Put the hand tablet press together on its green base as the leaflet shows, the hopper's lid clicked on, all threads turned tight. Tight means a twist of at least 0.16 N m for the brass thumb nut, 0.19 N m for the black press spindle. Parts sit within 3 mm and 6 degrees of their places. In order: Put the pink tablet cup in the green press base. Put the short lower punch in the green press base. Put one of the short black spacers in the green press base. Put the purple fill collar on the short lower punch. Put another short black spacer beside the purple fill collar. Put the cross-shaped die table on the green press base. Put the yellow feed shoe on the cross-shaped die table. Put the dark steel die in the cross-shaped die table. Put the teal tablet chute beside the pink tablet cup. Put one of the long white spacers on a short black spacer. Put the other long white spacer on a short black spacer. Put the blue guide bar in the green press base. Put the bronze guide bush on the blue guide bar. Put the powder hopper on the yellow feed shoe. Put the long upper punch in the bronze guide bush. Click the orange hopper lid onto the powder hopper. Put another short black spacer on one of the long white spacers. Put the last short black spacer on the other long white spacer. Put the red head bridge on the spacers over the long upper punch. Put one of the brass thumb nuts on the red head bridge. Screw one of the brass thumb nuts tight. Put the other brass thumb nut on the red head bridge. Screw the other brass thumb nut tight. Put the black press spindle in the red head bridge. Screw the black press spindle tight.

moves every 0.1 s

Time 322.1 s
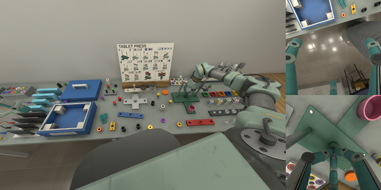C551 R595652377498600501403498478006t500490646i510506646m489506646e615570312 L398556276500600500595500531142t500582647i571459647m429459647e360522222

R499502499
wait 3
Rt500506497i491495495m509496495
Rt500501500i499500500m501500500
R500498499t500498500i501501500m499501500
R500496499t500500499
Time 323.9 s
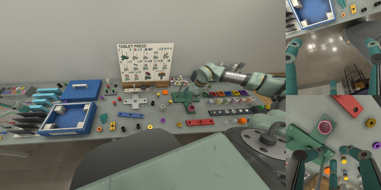C551 R581635347498600501402499479032t500476646i521512647m479512646e629559297 L398556277500600500595500531142t500582647i571459647m429459647e360522223

R444491450499501500500e492505512
R441494454499501500500t500497500i503501500m498501500e484511523
R438496459499501500500i502501500
R436498462t500498500i502501500m498501500
R434500466500501500500
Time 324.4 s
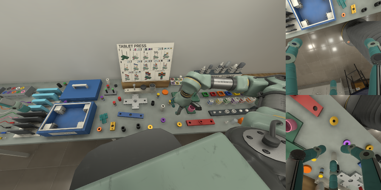C551 R553632326499600501402499481039t500472646i524514647m476514646e621565308 L398556277500600500595500531142t500582647i571459647m429459647e361522223

R432502469500502500500t500499500
R430504472
R430505475e424528544
R429506478500501500500e419524538
R429507480
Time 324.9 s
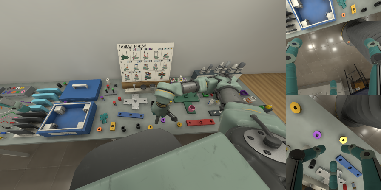C551 R520634314499600501401499483041t500471646i525514647m475514646e589579329 L398556277500600500595500531142t500582647i571459647m429459647e361522223

R428509482500501500500
R429511484
R429513487499501500500
R430513490
R437514492500501501500
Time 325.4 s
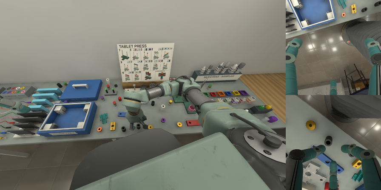C551 R486640307500600500401500484041t500471646i525514647m475514646e551588334 L399557276500600500595500531142t500582647i571459647m429459647e361522223

R446514494
R461514497
R475512498
R489507499
hold
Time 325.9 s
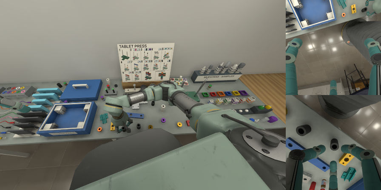C551 R469647306500600500401500485041t500471646i525514647m475514646e535592330 L399557276500600500595500531142t500582647i571459647m429459647e362522223

hold
R501499500
hold
R501500500
R500506499
